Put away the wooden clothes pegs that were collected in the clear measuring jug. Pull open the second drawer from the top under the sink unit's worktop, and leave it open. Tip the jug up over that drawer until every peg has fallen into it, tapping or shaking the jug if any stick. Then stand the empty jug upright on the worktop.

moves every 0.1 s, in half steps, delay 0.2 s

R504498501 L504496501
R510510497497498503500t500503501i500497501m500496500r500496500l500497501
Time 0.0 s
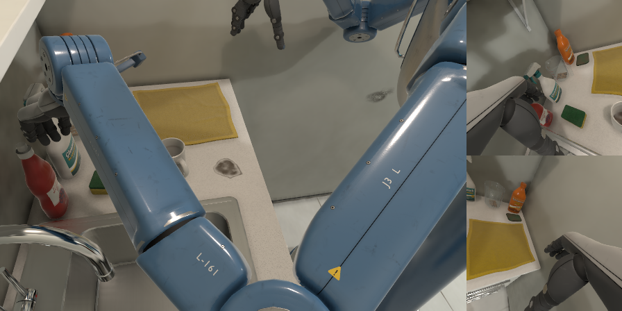C545 R520609492501600500417500556136t521485675i530648677m506649678r482650673l460647646e614613534 L419619378500600500583500444136t521515675i530352677m506351678r482350673l460353646e511582274

R519526492494496506500t500507501i500493501m500493500r500493500l500495503
R532552488489492512500t500510501i500490501m500490500r500490500l500493504
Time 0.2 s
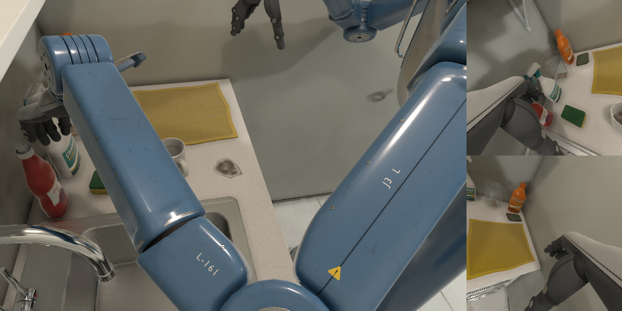C545 R520609492500600500417500556136t521485675i530648677m506649678r482650673l460647646e614613534 L420619378500600500583500444136t521515675i530352677m506351678r482350673l460353646e511582274

R541572483486490515500t500510500i500490500m500490500r500490500
R546590480483488520500t500510500i500491500m500489500r500490500l501494503
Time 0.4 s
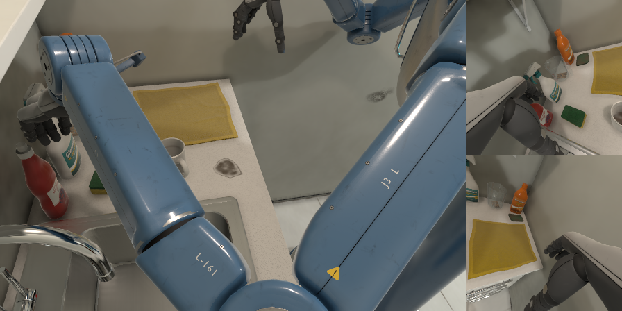C545 R521613490498600497416500554131t521490677i530642678m506644678r482644673l460643648e618615534 L419619378500600500583500444136t521515675i530352677m506351678r482350673l460353646e511582274

R545598478484486522500t500510500i500490500m500489500r500490500l501494503e665534492
R543606476484484524500t500510500i500490500m500489500r500490500l500492503e670520490
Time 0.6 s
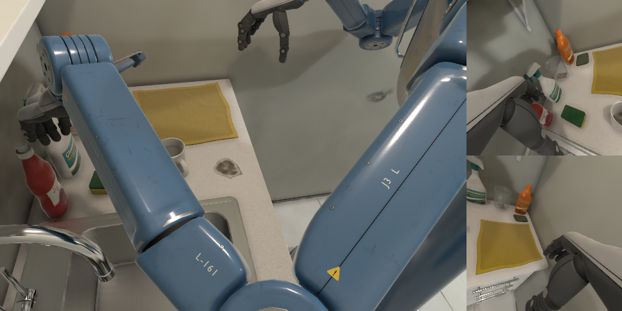C545 R525621488493599492414498550118t521497677i530635678m506637678r482637673l460639650e630620534 L420619378500600501583500444136t521515675i530352677m506351678r482350673l460353646e511582274

R539608478487484527500t500511500i500490500m500490500r500489500l500492503e664508483
R535610477490486528500t500511500i500490500m500490500r500489500l500493502e654502478
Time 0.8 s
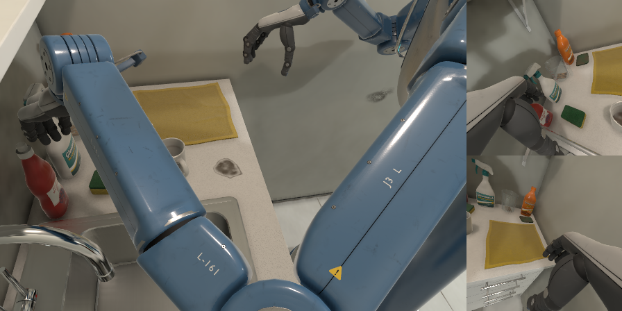C545 R529631485486598486411494546104t521503677i530629678m506629678r482630673l461635652e647624533 L420619378500600501583500444136t521515675i530352677m506351678r482350673l460353646e511582274

R532610476494486529500t500511500i500490500m500490500r500489500l500492502 L502498499
R528612477496484528500t500510500i500489500m500489500r500490500l500491501
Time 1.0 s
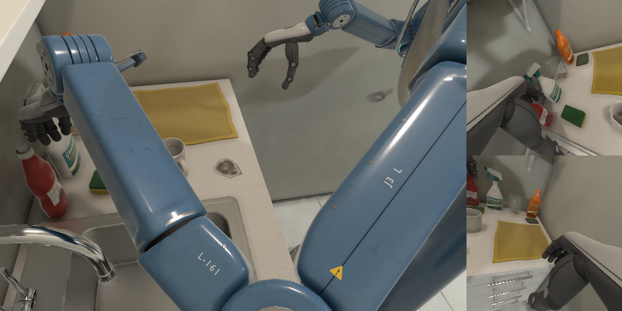C545 R532642483479596481409488540091t521510677i530622678m506623678r482623673l461629654e664625532 L420619378500600500583500444136t521515675i530352677m506351678r482350673l460353646e511582274

R525614478499484530500t500510500i500489500m500489500r500490500l500490500
R518614478501484531500t500509500i500489500m500489500r500490500l500490500
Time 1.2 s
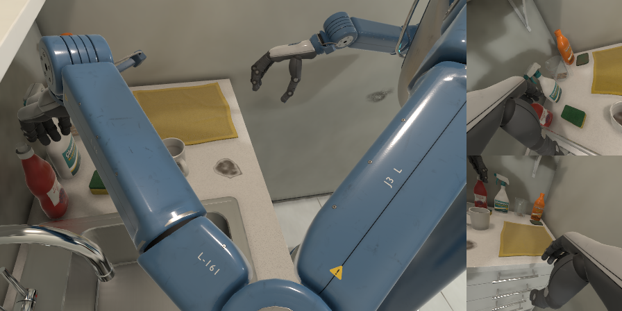C545 R534654480471593478409480535077t521517677i530616678m506616678r482616673l461624655e678624529 L420619378500600500583500444136t521515675i530352677m506351678r482350673l460353646e511582274

R516616476505484532500t500509500i500490500m500489500r500489500l500490500
R510616478508486533500t500509500i500490500m500490500r500489500l500490500
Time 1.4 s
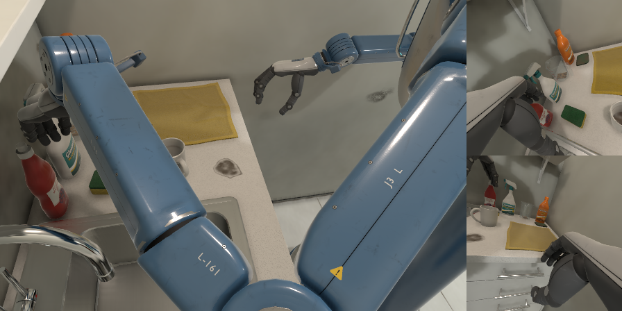C545 R536665477463590476409471530064t521523677i530608678m506609678r482610673l461616655e688624525 L420619378500600501583500444136t521515675i530352677m506351678r482350673l460353646e511582274

R506616479512486534500t500509500m500490500r500489500l500490500
R500614479514486533500t500510500i500494500m500495500r500495500l500490500
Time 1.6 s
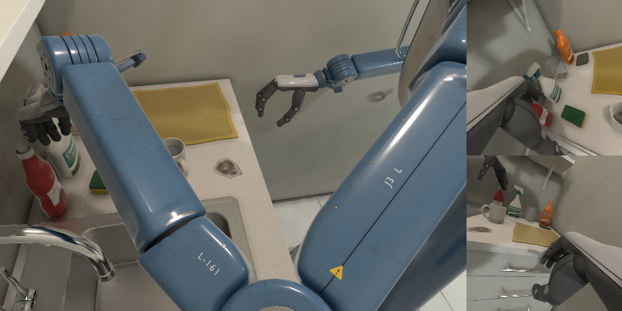C545 R536677475455586476411460523051t521529677i530602678m506601678r482602673l461610655e695626520 L420619378500600500583500444136t521515675i530352677m506351678r482350673l460353646e511582274

R496612480516486533500t500499500i500498500m500499500r500496500l500495500
R492608481518488532500t500505499i500494499m500497500l500495500
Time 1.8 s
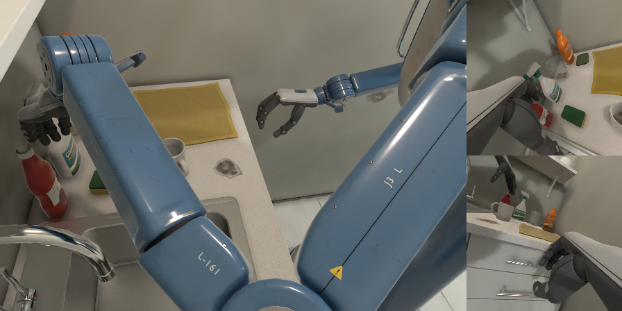C545 R536688473446581477416449516040t521534677i530597678m506595678r482596673l461603655e699630510 L420619378500600500583500444136t521515675i530352677m506351678r482350673l460353646e511582274

R490602482520490532500t500501500i500497500m500498500l500498500
R487592483519492530500t500504500i500498500m500498500l500497500
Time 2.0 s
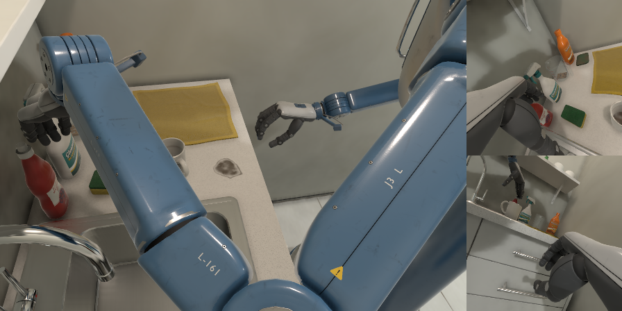C545 R535699471438575478422438508038t521536677i530595678m506595678r482594673l461599655e699636498 L420619378500600500583500444136t521515675i530352677m506351678r482350673l460353646e511582274

R485582486518494526500t500503500i500498500m500498500e437540409
R486564488517494520500t501512497i500494498m500496499e439528437
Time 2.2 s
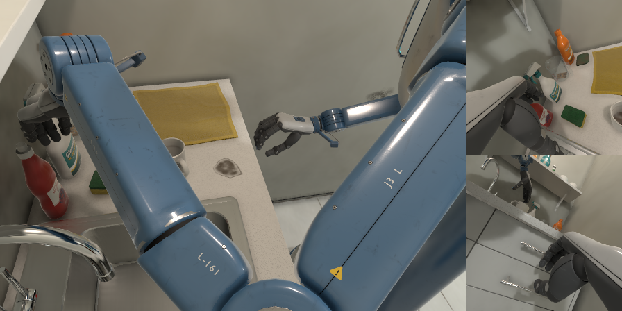C545 R533710469430569481430429500033t522538676i530592678m506593678r482593673l461598655e696641484 L420619378500600500583500444136t521515675i530352677m506351678r482350673l460353646e510582274

R489544491512496513500t499500500i500500499m500499500
R493522498506498506500t499498501i500503501m500501500
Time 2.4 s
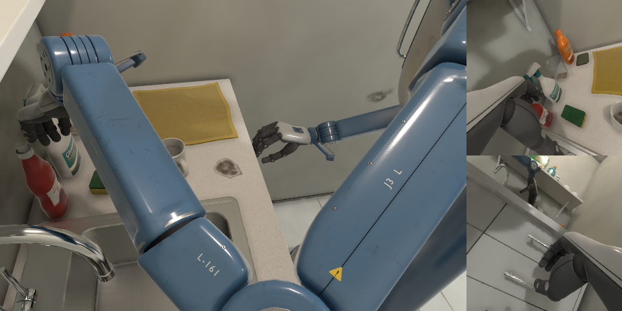C545 R531718468424563484437423494029t522541676i530591678m506592678r482593673l461596655e689645474 L419619378500600500583500444136t521515675i530352677m506351678r482350673l460353646e510582274

Ri500504501
R502500501500500500500
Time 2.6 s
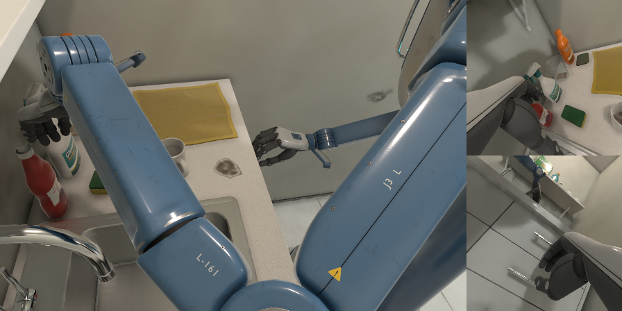C545 R529722467421560485441420490025t522544676i530589677m506590678r482593673l461596655e684648469 L419619378500600500583500444136t521515675i530352677m506351678r482350673l460353646e510582274

Rm500501500
hold
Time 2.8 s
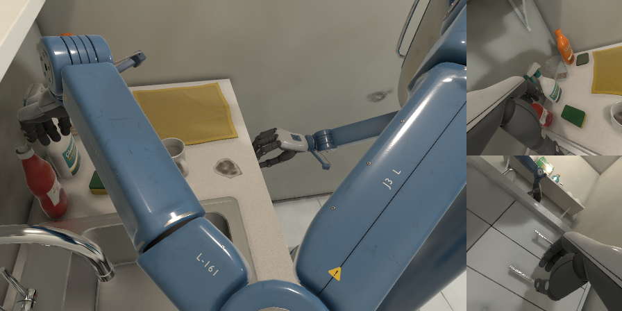C545 R529722467421560485441420489030t521541677i530592678m506592678r482593673l461596655e682648469 L420619378500600500583500444136t521515675i530352677m506351678r482350673l460353646e510582274

hold
hold
hold
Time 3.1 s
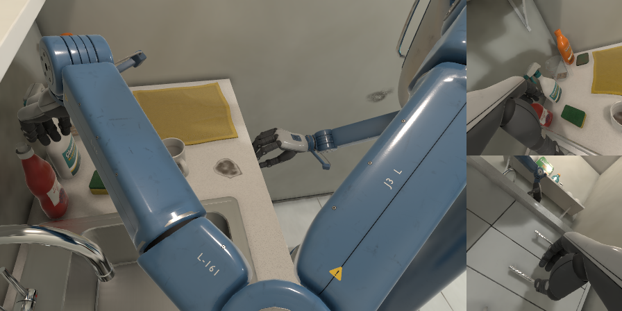C545 R529722467421560485441420489030t521541677i530592678m506592678r482593673l461596655e682648469 L420619378500600500583500444136t521515675i530352677m506351678r482350673l460353646e510582274

R502496501
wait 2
R500500500
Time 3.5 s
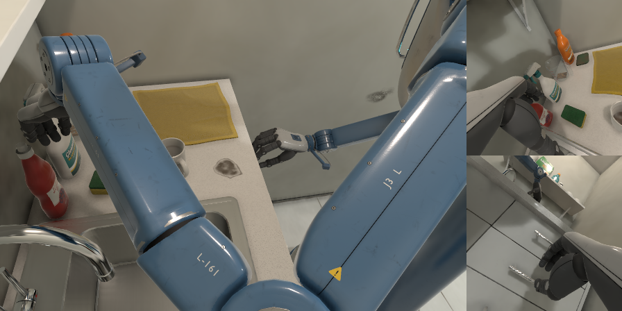C545 R529722467421560485441420489030t521541677i530592678m506592678r482593673l461596655e682648469 L419619378500600500583500444136t521515675i530352677m506351678r482350673l460353646e510582274

R489510497
R474522491
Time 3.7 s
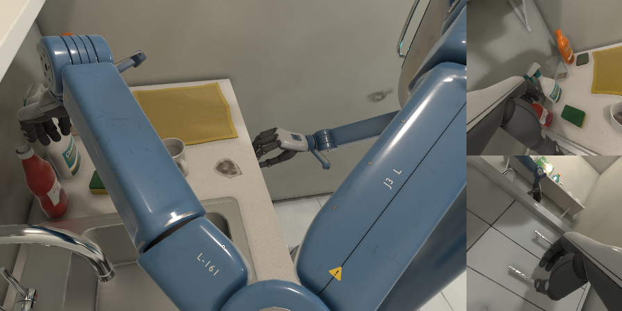C545 R529722467421560485441420489030t521541677i530592678m506592678r482593673l461596655e683648469 L420619378500600500583500444136t521515675i530352677m506351678r482350673l460353646e510582274

R456534486
R450542486502500499500
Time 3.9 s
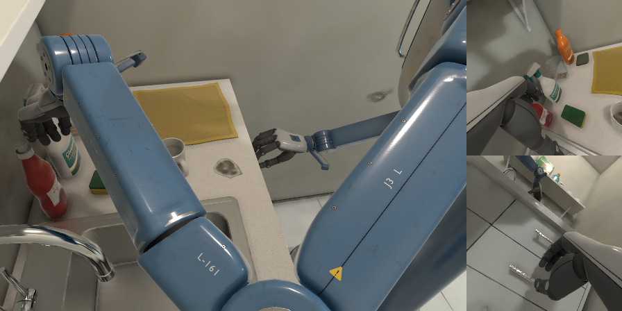C545 R528724467421560485441420490030t521541677i530592678m506592678r482593673l461596655e681648469 L420619378500600500583500444136t521515675i530352677m506351678r482350673l460353646e510582274

R453536489
R464528492
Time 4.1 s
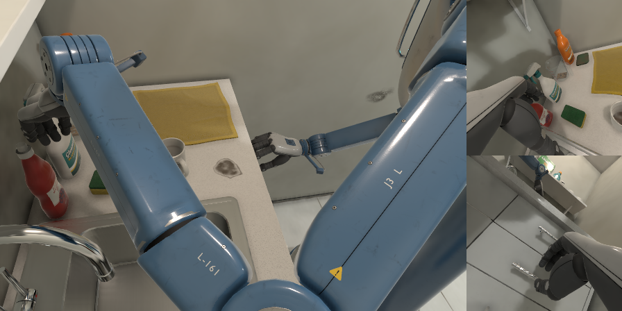C545 R522728465421559485442420489030t521541677i530592678m506592678r482593673l461596655e675650467 L420619378500600500583500444136t521515675i530352677m506351678r482350673l460353646e510582274

R473520494
R480516496
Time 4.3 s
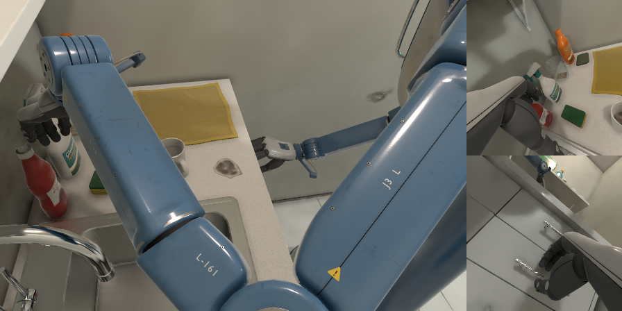C545 R518732464421560486441420489030t521541677i530592678m506592678r482593673l461596655e667651466 L419619378500600500583500444136t521515675i530352677m506351678r482350673l460353646e510582274

R489508497
hold
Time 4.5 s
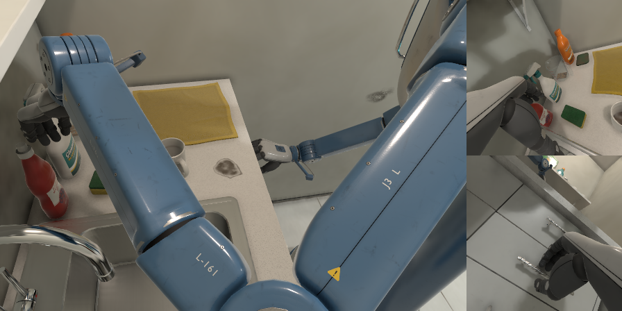C545 R515734463421560486441420489030t521541677i530592678m506592678r482593673l461596655e662651465 L419619378500600500583500444136t521515675i530352677m506351678r482350673l460353646e510582274

hold
hold
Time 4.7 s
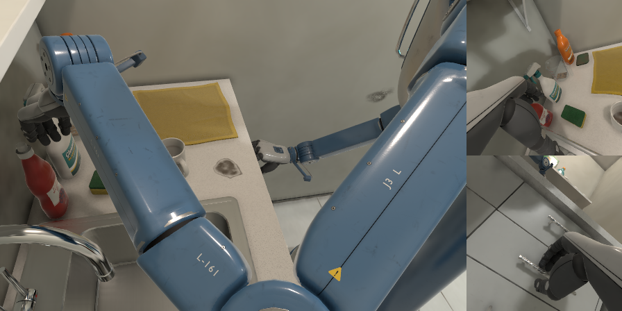C545 R513735463421560486441420489030t521541677i530592678m506592678r482593673l461596655e659651465 L420619378500600500583500444136t521515675i530352677m506351678r482350673l460353646e510582274

hold
Rt500503500i500499500m500498500r500498500l500498500
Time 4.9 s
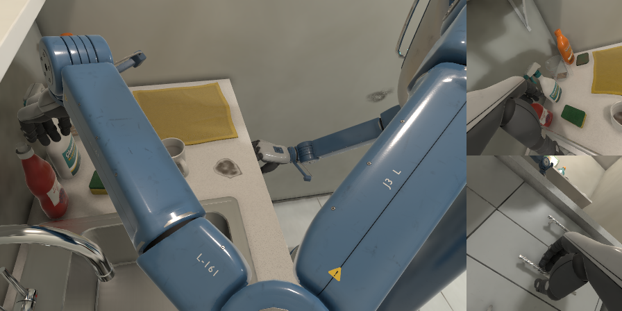C545 R514735463421560486441420489030t521541677i530592678m506592678r482593673l461596655e660651465 L420619378500600500583500444136t521515675i530352677m506351678r482350673l460353646e510582274

Rt500506500i500496500m500495500r500495500l500494500
Rr500495500
Rt500505500i500496500m500495500r500495500l500494500
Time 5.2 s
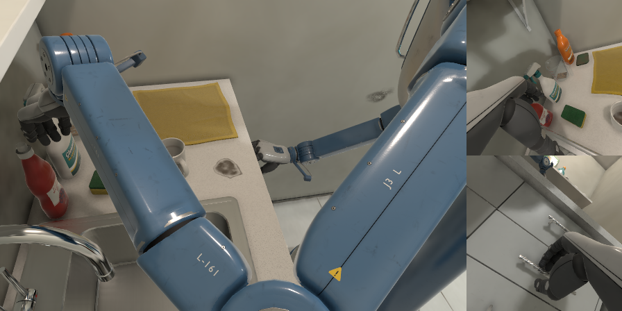C545 R514735463421560486441420489029t521541677i530592678m506592678r482593673l461596655e660651465 L420619378500600500583500444136t521515675i530352677m506351678r482350673l460353646e510582274

Rt500505500i500496500m500495500r500495500l500494500
Rt500505500i500496500m500495500r500495500l500494500
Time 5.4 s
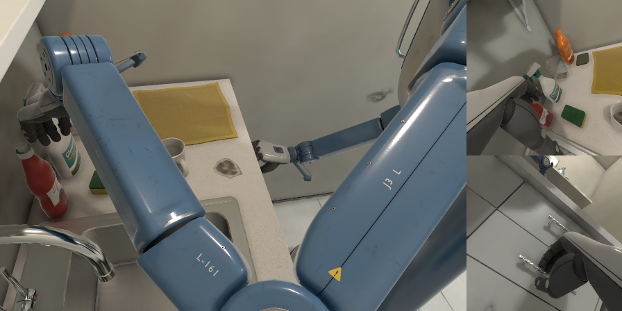C545 R514735463421560486441420489021t521546677i530589678m506588678r482589673l461591655e660651465 L420619378500600500583500444136t521515675i530352677m506351678r482350673l460353646e510582274

Rt500505500i500496500m500499500r500495500l500494500
Rt500505500i500496500r500500499l501494500
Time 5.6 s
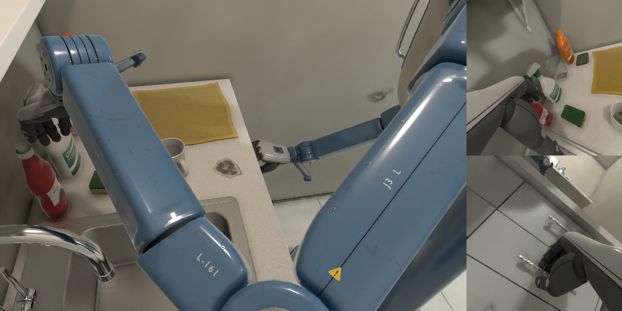C545 R514735463421560486441420489016t521548677i530587678m506585678r482586673l460588655e660651465 L420619378500600500583500444136t521515675i530352677m506351678r482350673l460353646e510582274

Rt500505500i500495500r500501499l501494500
Rt500503500i500501500l500495500
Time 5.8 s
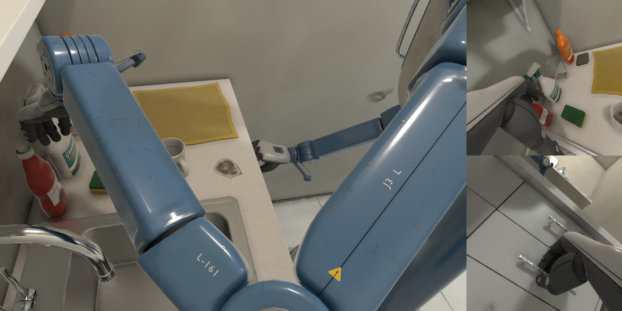C545 R513735463421560486441420489011t521552677i530584678m506584678r482584673l460584655e660651465 L420619378500600500583500444136t521515675i530352677m506351678r482350673l460353646e510582274

Rt501509497i500495498m500496499r500499500l500501500
Rt502519493i499489496m500493498
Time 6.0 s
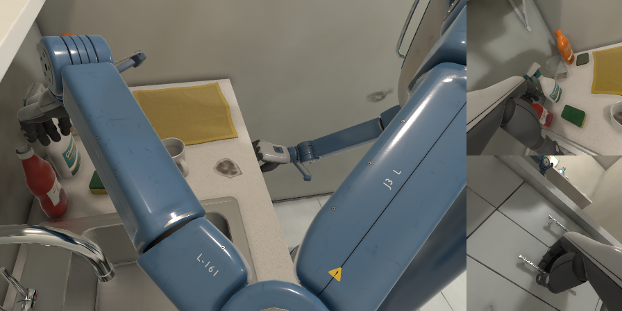C545 R514735463421560486441420489009t521554677i530583679m506585678r482585672l461580655e660651465 L420619378500600500583500444136t521515675i530352677m506351678r482350673l460353646e510582274

R504498501t503526489i499484494m500491496r500497499
R518498503r500496499
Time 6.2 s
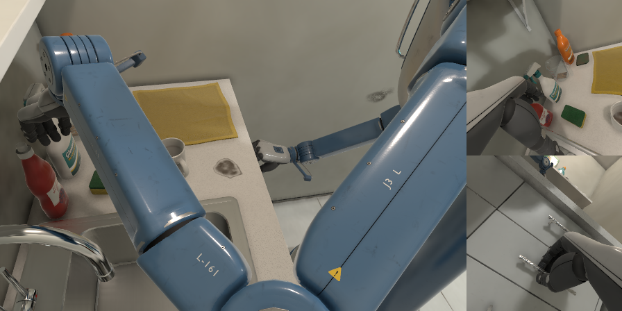C545 R514735463421560486441420489008t521555677i530584678m506585678r482585672l461578655e660651465 L420619378500600500583500444136t521515675i530352677m506351678r482350673l460353646e510582274

R533498507i499484494m501491496
R558498512 L504496501
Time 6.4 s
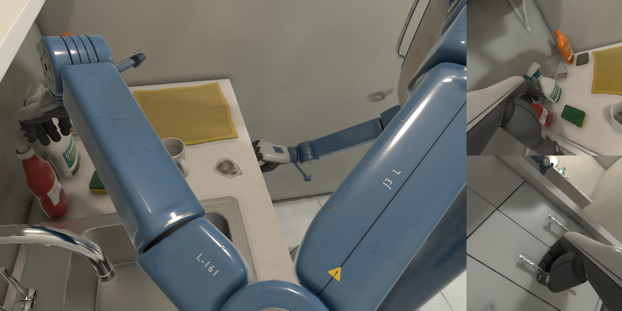C545 R514735463421560486441420489005t522557676i530583678m505584678r482585673l461580655e660651465 L419619378500600500583500444136t521515675i530352677m506351678r482350673l460353646e510582274

R587498517t503524490i499483494
R613498522
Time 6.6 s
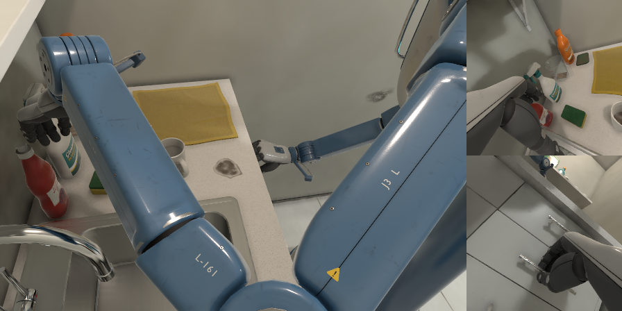C545 R515735463421560486441420488006t522558676i530584678m505585679r482586673l461581655e661651465 L419619378500600500583500444136t521515675i530352677m506351678r482350673l460353646e510582274

R623496525
R612498524
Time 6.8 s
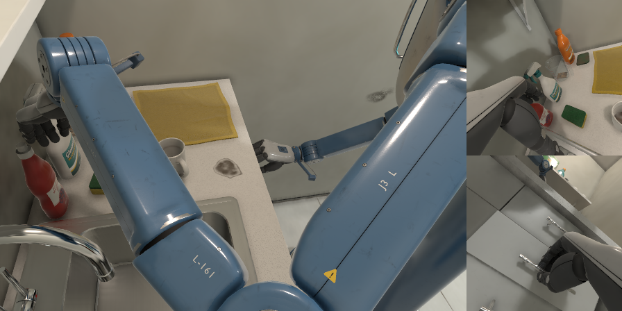C545 R521735464422561486441420488006t522559675i530585679m506586679r482586673l461581655e667651466 L419619378500600500583500445136t521515675i530352677m506351678r482350673l460353646e510582274

R603498521
R599498522i499483494m500491496
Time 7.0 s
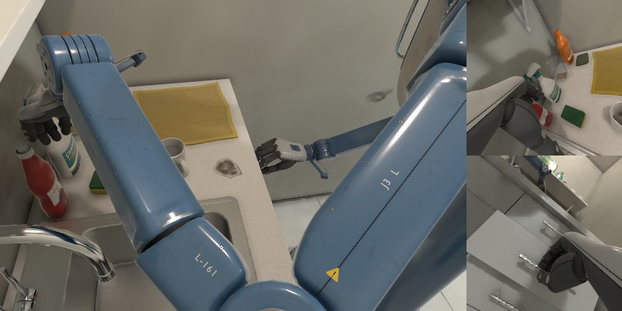C545 R534735467422561486440421488005t522558675i530585679m506585679r482586673l461581655e678649467 L420619379500600500583500444136t521515675i530352677m506351678r482350673l460353646e510582274

R601498522
R605498522
